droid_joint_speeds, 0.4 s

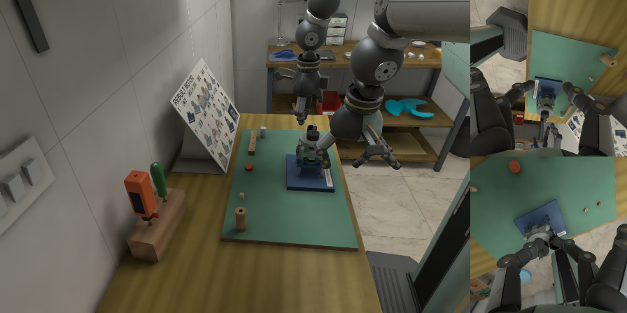R joints 112 11 -114 105 -69 16 -72, 466 -27 1044, -1 -5 -100, -27 -96 5, 14, tips 0 -17 145, 23 102 129, 0 15 147, -23 102 129. L joints 122 64 -117 138 -71 11 -4, 382 235 1079, 4 -17 -98, 98 21 0, 46, tips 0 33 145, 23 -102 130, 0 -31 146, -23 -102 130. Torso joints 823. Base. Camera 489 771 1459, 19 -79 -58, -98 -20 -4

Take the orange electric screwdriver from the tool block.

[0.06, 0.02, 0.05, 0.01, -0.05, 0.07, -0.01, 0.89, 0.000, 0.000, 0.000, 0.000, 0.000, 0.000, 0.000, 0.000, 0.000, 0.000, 0.000, 0.000, 0.00, 0.00, 0.00, 0.00, 0.00, 0.00, 0.00, 0.64, 0.000, 0.000, 0.000, 0.000, 0.000, 0.000, 0.000, 0.000, 0.000, 0.000, 0.000, 0.000, 0.000, 0.000, 0.000, 0.000]
